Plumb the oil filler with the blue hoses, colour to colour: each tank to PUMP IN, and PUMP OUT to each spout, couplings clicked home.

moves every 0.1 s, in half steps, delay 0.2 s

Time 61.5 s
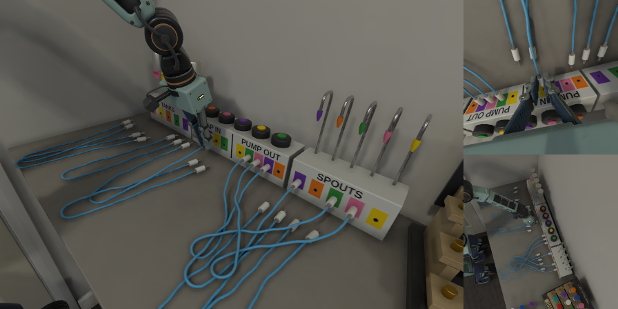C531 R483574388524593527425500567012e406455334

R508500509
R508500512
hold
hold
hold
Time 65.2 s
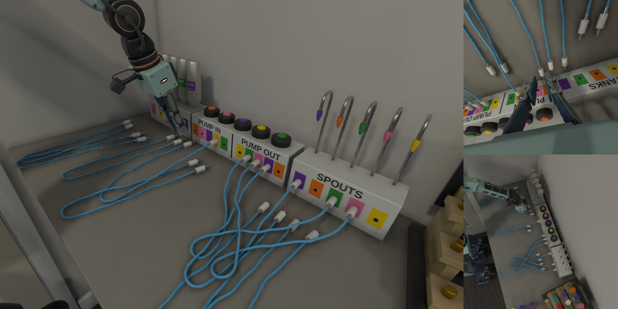C531 R463569399527593525431501572020e389453335

R503510503
R505522506500502500500
R508536509
R510542510500502500500
R511540509
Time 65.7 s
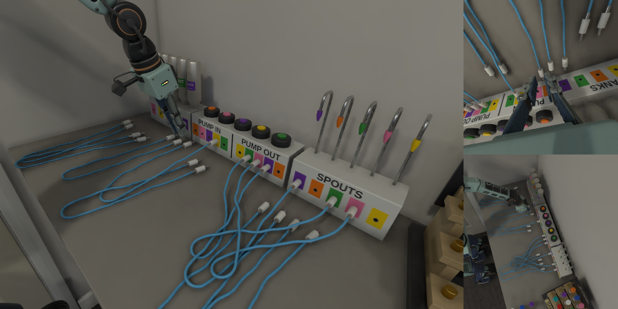C531 R464571399527593525431501572020e390455337

R511532509
R507524507
R504518504
R501510501
hold
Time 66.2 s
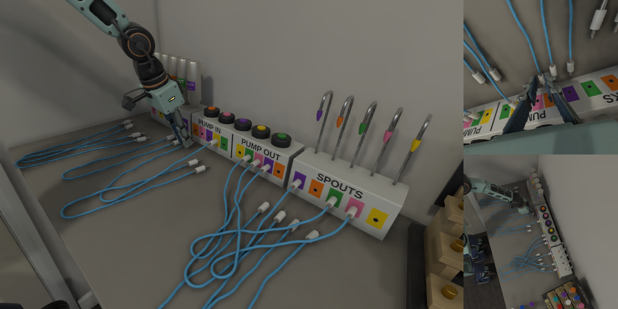C531 R466581402527593524432501573020e394460343

hold
R500498500500500500480
hold
hold
hold
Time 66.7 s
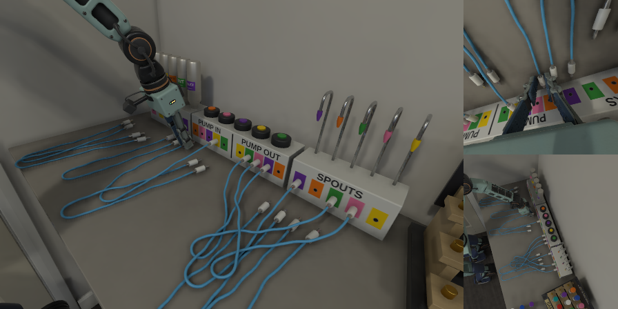C531 R467582402527593524432501573019e395460344

hold
hold
hold
hold
R497486497
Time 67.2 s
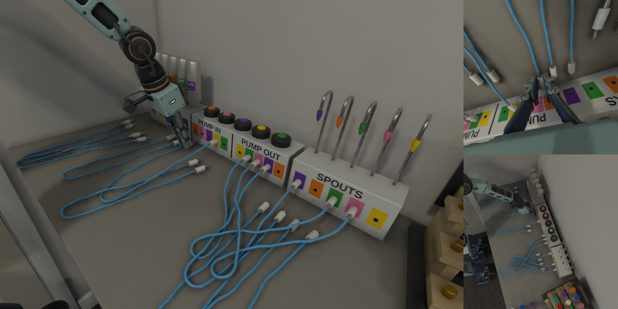C531 R467582402527593524432501573012e395460344

R490468495
R476454504
R460452516500498500500
R444468539500496500500
R432490556499496501500
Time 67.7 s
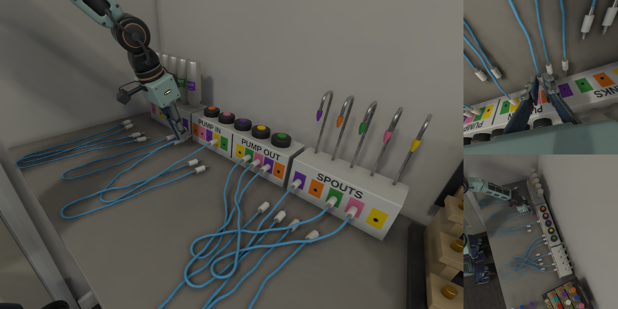C531 R463575402527593525431501573012e392457341

R426502564497496500500
R423502567500494500500e448524524
R425502566503494500500
R427502566503496500500
R430502563500496500500
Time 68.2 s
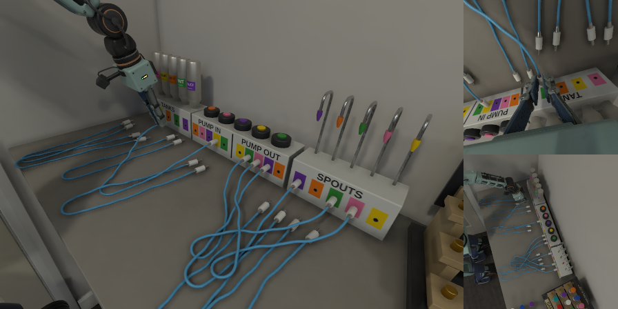C531 R444572418526593525428501570012e379460343

R443502556500494500500
R473506545
R503508530
R511508514
hold
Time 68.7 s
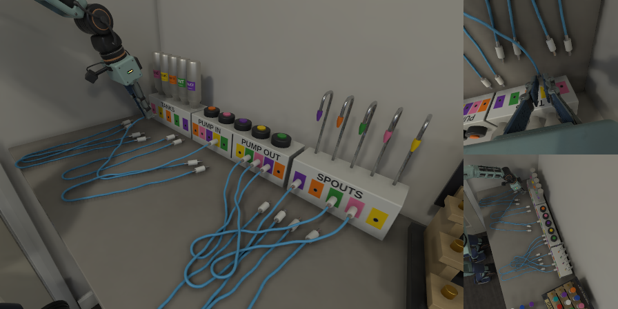C531 R431573433526593526426501567012e371467349

hold
hold
R501498501
R504496504
R504498504
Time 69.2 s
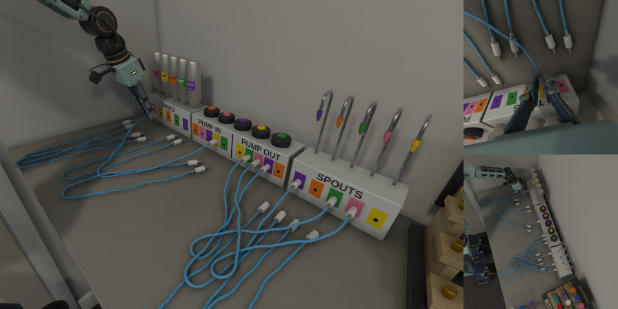C531 R433574434525593527426501567012e372468351

R504500504
R507500507
R508500509
R508500512
R508498509
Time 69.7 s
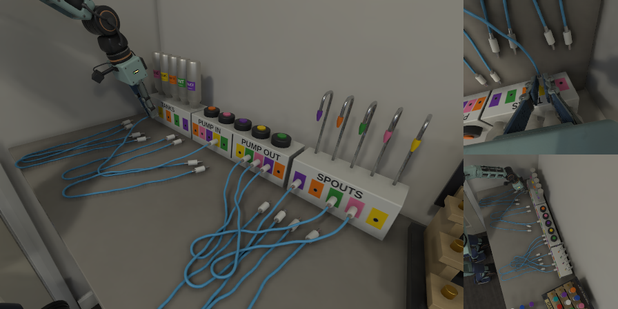C531 R434574436525593527426501567012e373469351

R507500507
hold
hold
R512498513
R516496520503500497500
R521494525506500495500
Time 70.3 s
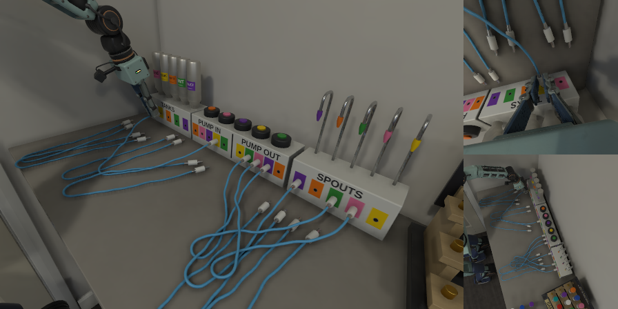C531 R435574437525593526426501567012e374470353

R523494528510500493500
R527492532510500493500
R526490530510500493500
R525490529
R522490526
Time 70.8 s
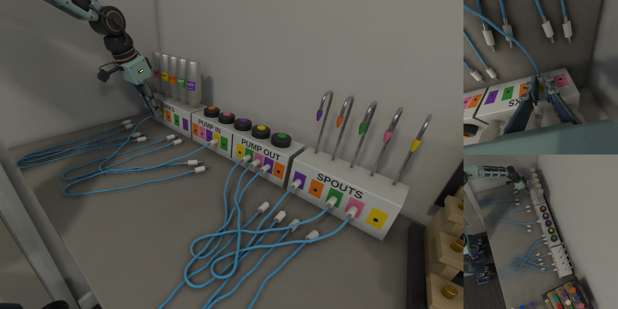C531 R436574438525593526426501567012e375472354

R511494512506500497500
R499498499503500500500
R496498496501500501500
R496498496
hold
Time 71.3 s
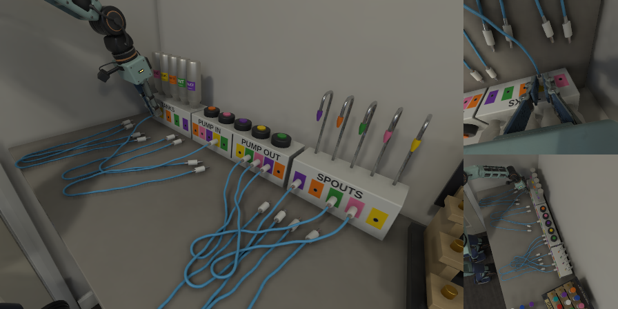C531 R436574438525593526426501567012e375471354

hold
R499498499
R499498499500500500500
hold
hold
R500500500
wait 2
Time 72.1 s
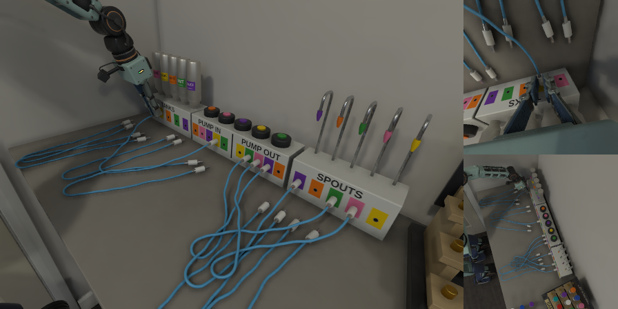C531 R436574438525593527426500567012e375470353

hold
R500500500500500500510
R500500500500500500506
hold
hold
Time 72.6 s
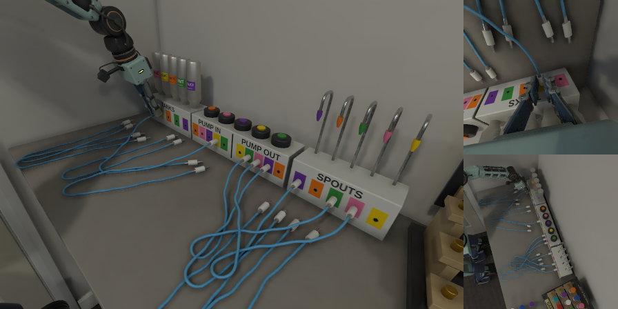C531 R436574438525593527426500567018e375470353

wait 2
R495484494
R488470490
R472464479500496500500
R458470471499490499500
R440484463499484499500
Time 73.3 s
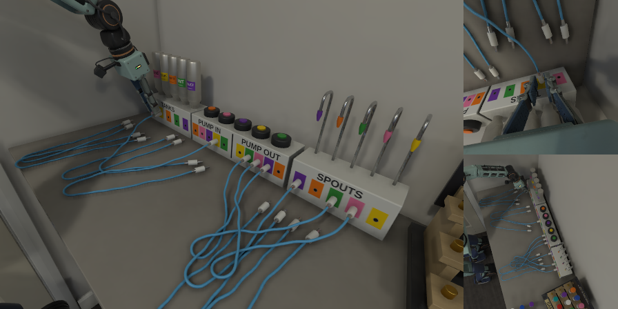C531 R434569437525593527426500567019e374468351

R428502458500480500500
R426510457499480501500
R433508459499482501500
R453506470500486500500
R468506481500490500500
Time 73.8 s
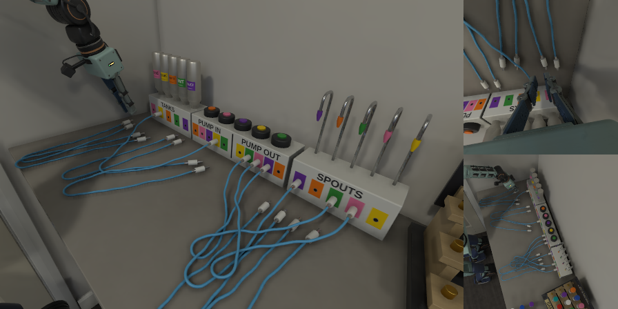C531 R417568427520593531416501554019e369458339

R485502492
hold
R500500500
hold
hold
hold
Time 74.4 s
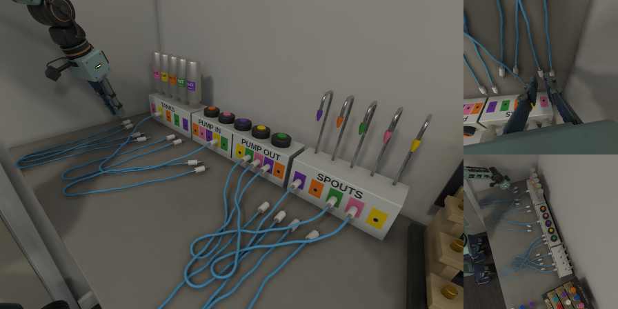C531 R411569423519593532413501549019e368455334

R501510504
R505522509
R510534513
R511540514
R508540514e500524533
R507534513
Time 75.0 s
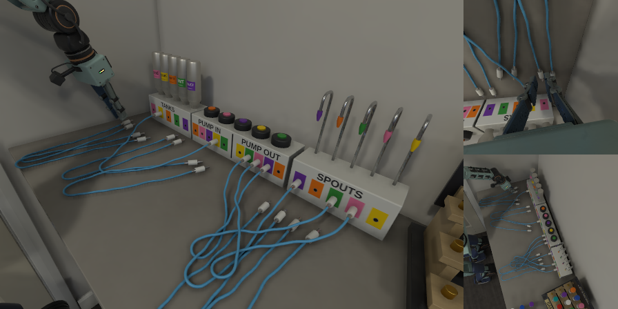C531 R412573425519593532413501549019e369457338

R505528509
R504520504
R501510504
hold
hold
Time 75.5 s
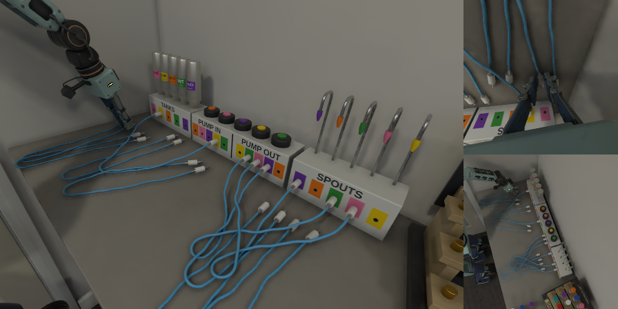C531 R414582428519593532413501549019e370462344

R499500499500500500481
hold
hold
hold
hold
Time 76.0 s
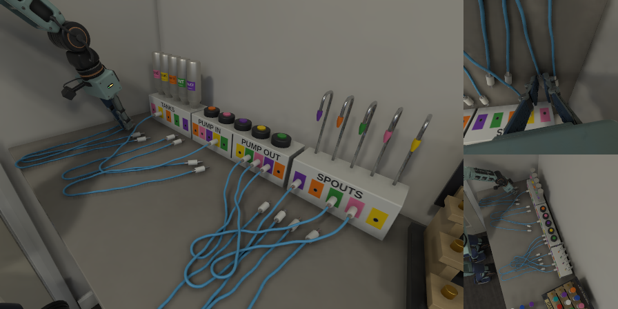C531 R414582428519593532413501549014e370462344

hold
hold
hold
R500482500
R500462500
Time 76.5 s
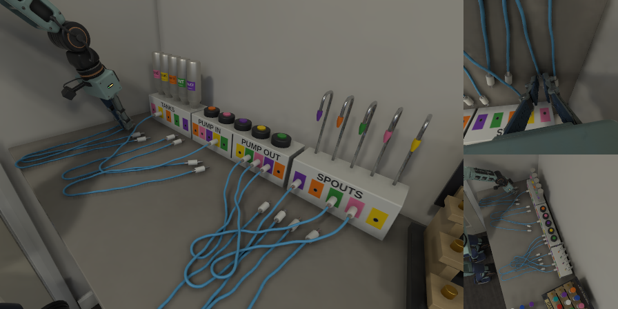C531 R414582428519593532413501549012e370462344

R501442501500502500500
R505436509499506501500
R523452536500518500500
R542478562500528500500
R545506565499528499500
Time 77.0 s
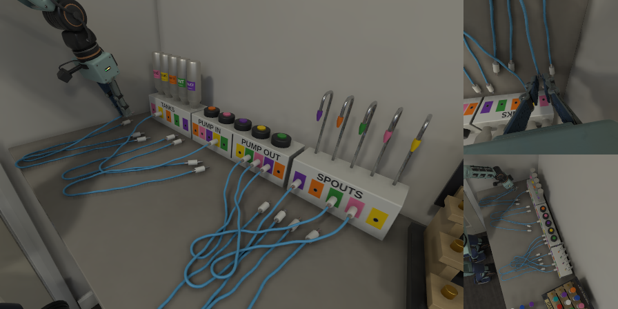C531 R415569429519593531415500552012e369459340

R538518552500522500500
R522526529
R510528513
R501518504501500499500
hold
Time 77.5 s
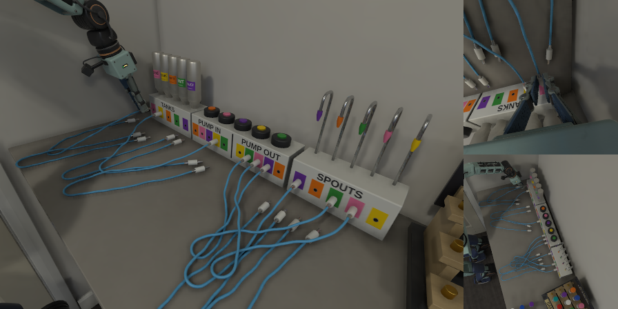C531 R424572442525593526426501567012e369471352

hold
R501500499
hold
R500500500
R501500501
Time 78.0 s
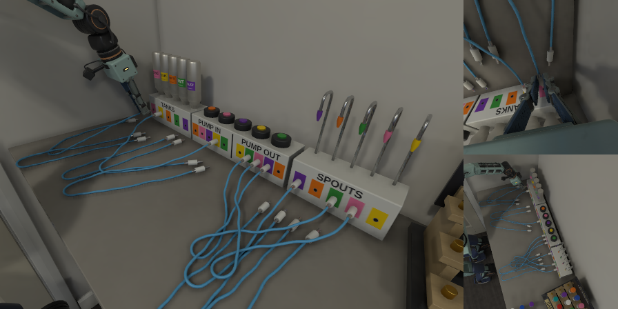C531 R424574442525593526426501567012e369472353

R504498504
R507498507
R510500510503500500500
R510502510
R508500509
R508500509
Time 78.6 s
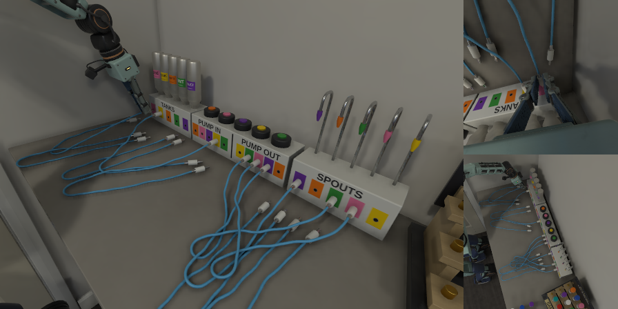C531 R425573443525593527426501567012e370472354

R508500509
hold
hold
R514498515503500497500
R519496520504500496500
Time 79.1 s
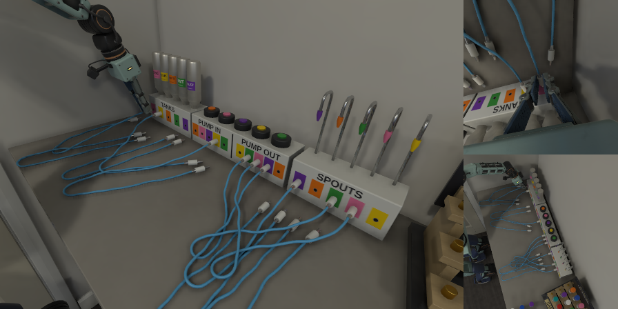C531 R426574444525593527426500567012e371473355

R525496526506500495500
R527492529509500495500e500512508
R530492532510500493500e500512508
R530492535
R530492532
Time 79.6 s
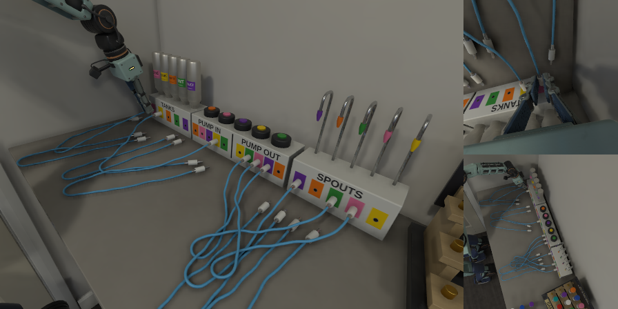C531 R427574445525593526426501567012e371475356

R525492526
R511496512507500496500
R499498499503500500500
R497498494
hold
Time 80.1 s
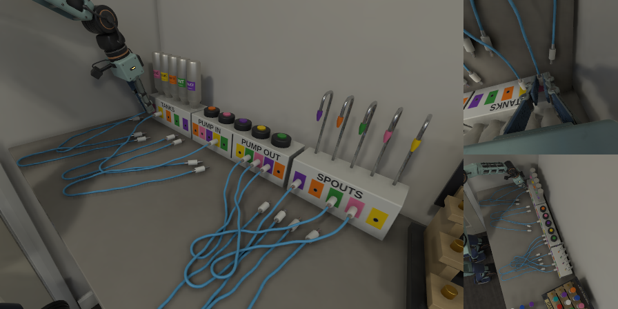C531 R428574446525593527426501567012e371475356

R499498496
hold
R500498500500500500500
hold
R499498499
hold
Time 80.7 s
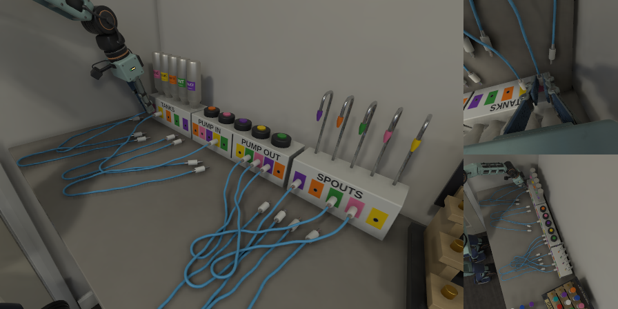C531 R428574446525593528426500567012e371474356

R500500500
hold
hold
hold
R500500500500500500510
R500500500500500500507
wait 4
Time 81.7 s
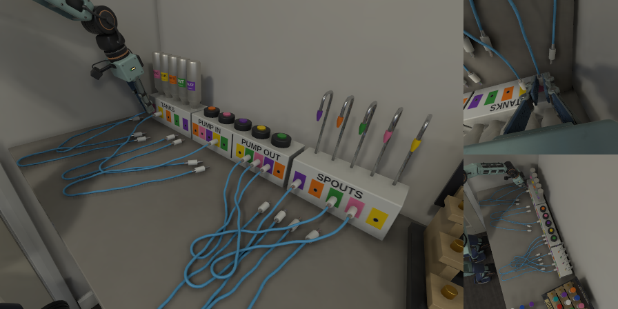C531 R428574446525593528426500567012e371474356

hold
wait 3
R499500499
hold
hold
R499498499
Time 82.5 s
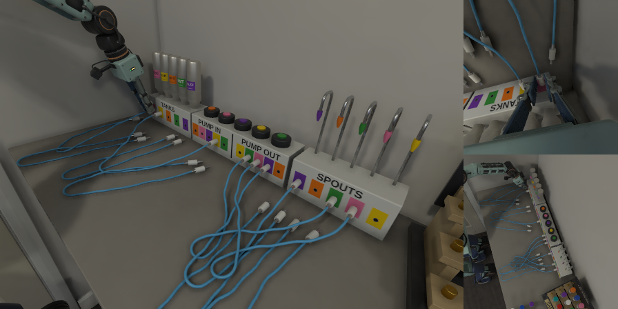C531 R428574446525593528426500567020e371474356

R497486494
R490474490
R479466487501506504500
R465470486504512507500
R455482490508516509500
R448500491511520512500
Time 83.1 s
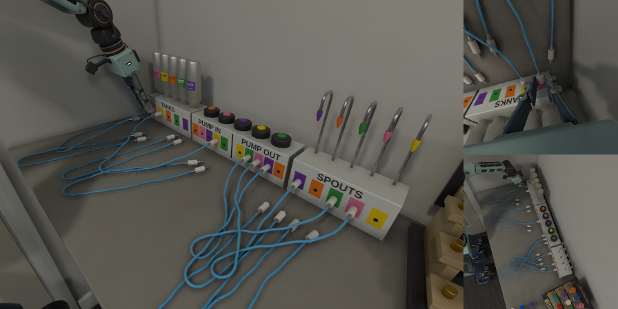C531 R425569444524593528427499568020e370471353

R448506494514522512500
R456506495512520510500
R469504496510514507500
R479502498505508506500
R489502500501504501500
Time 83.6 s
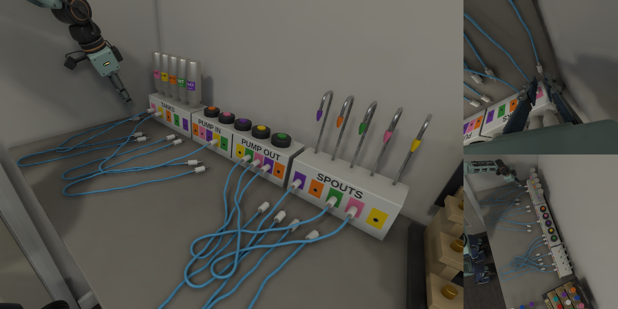C531 R412568442521592534441484579020e363466346

hold
hold
hold
R504510502
R507522504501500501500
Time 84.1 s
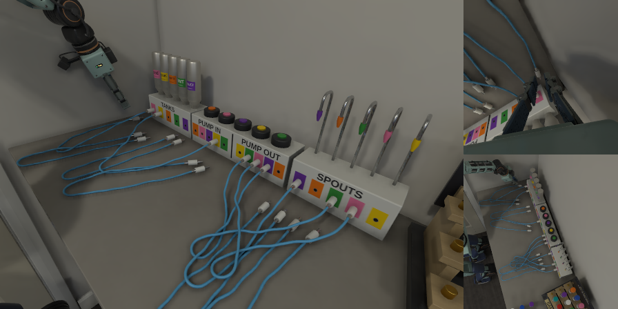C531 R410568442521591536444481581020e361466345

R511534509
R514540509
R512540510
R510534507
R507526504
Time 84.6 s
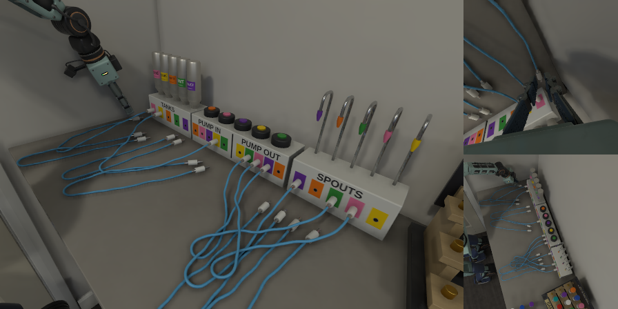C531 R412575443520591536444481581020e363469349

R506518503
R504510502
hold
R500500500
R500500500501500501480
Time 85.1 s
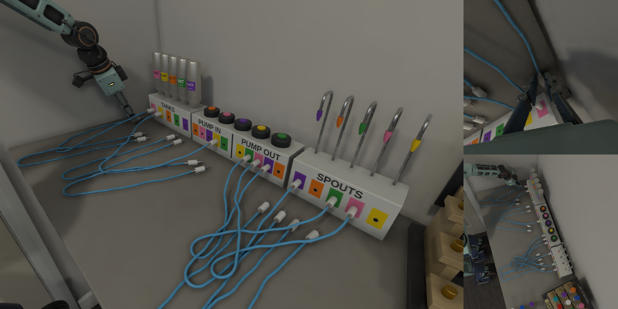C531 R414581445520591536444481581020e365472352

hold
R500498500
hold
hold
R500500500
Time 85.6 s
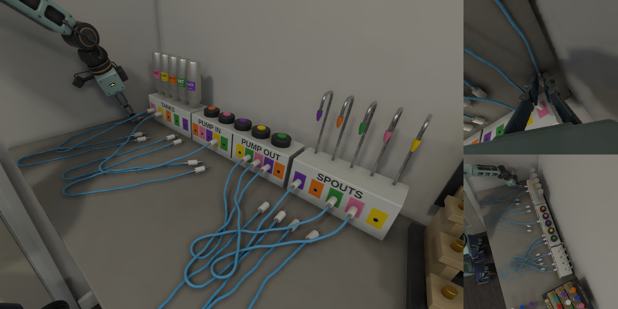C531 R414581444520591537445480581013e366472352

hold
hold
R500482500
R499462499e488490487
R502442496499500499500e488482478
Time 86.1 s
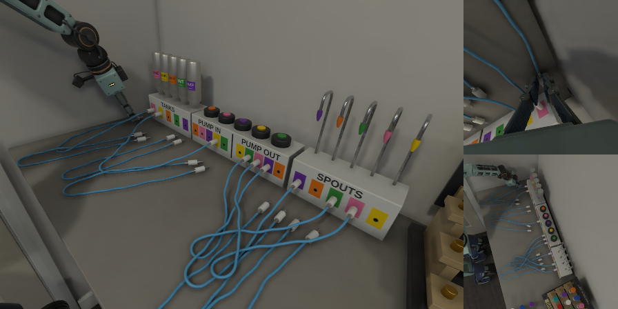C531 R414581444520591536444480581012e366472352

R509436489e498474474
R535450470497496497500e516466474
R562476449494492497500e533466477
R581492440493490496500
R581498437493490496500
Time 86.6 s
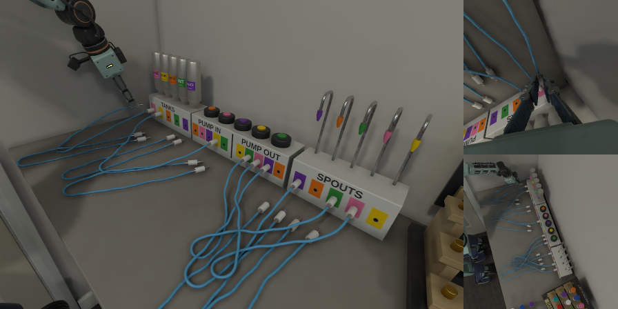C531 R418567440521591536442482580012e365466346

R580500436493490496500
R581500437495492494500
R582500439493492493500
R582500436492492494500
R581500437492492494500e540488487
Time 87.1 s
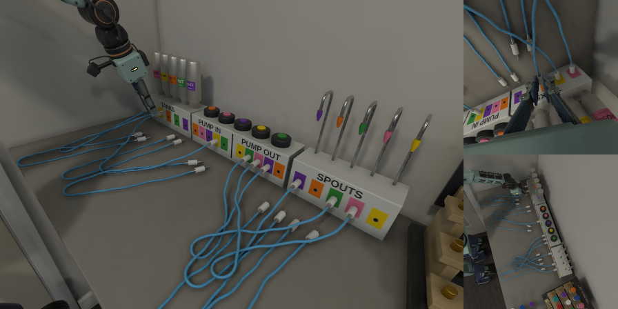C531 R440567422522592532435489575012e378458340

R581500437495490494500e539490486
R581500437495490494500e541490486
R580500439495492494500
R568508450495494494500
R553518463496494496500
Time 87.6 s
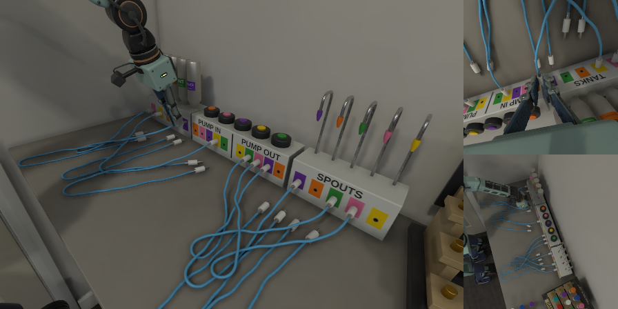C531 R462567404523593529428497569012e390454336

R532526484
R514528498
R503518503499500499500
hold
hold
